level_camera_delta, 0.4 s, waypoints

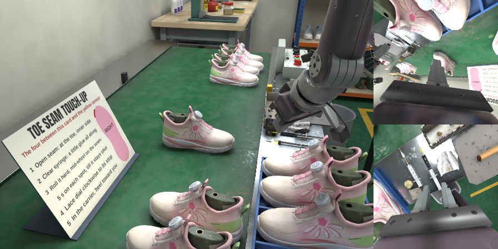R 389 404 876, -12 98 15, 54 -7 84, 30. L 204 330 637, -13 78 61, -92 14 -38, 0. Base. Camera 512, 0 46 89, 100 0 0

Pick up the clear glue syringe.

R441506469511474531500 L512497500506496492500 B500500500
